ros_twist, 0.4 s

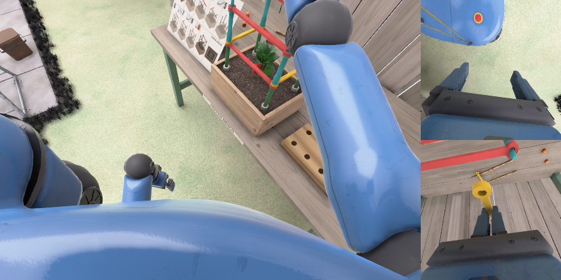R 789 -122 1122, 45 -42 -79, 68 74 0, 11. L 212 238 619, 0 0 -100, 0 100 0, 94. Base. Camera 91 12 1338, 43 9 -90, 19 -98 0

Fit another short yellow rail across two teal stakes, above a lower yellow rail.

right_twist: {linear: {x: -0.090, y: 0.219, z: 0.022}, angular: {x: 0.01, y: 0.01, z: -0.06}}
right_gripper: {position: 0.000}
left_twist: {linear: {x: 0.000, y: 0.000, z: 0.000}, angular: {x: 0.00, y: 0.00, z: 0.00}}
left_gripper: {position: 0.094}
cmd_vel: {linear: {x: 0.000, y: 0.000}, angular: {z: 0.000}}
